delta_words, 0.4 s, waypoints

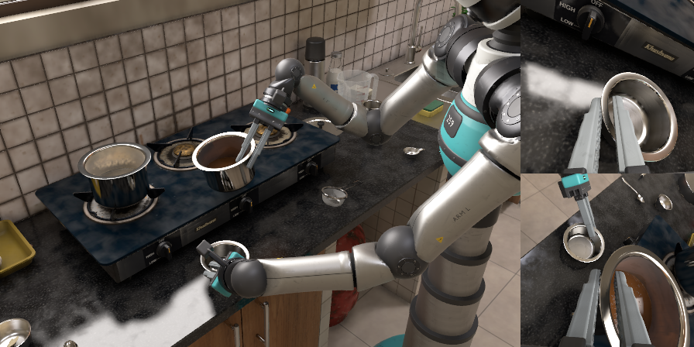R -45 578 947, -47 72 -52, -88 -39 26, 16. L -123 762 784, -41 59 70, 52 -48 70, 12. Camera 804, -1 54 84, 100 2 0

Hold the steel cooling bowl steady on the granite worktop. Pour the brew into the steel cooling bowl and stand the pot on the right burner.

R right 56 down 25 near 64 tipaway 1 ccw 13 tipright 8 close 16 L right 1 tipaway 0 close 4
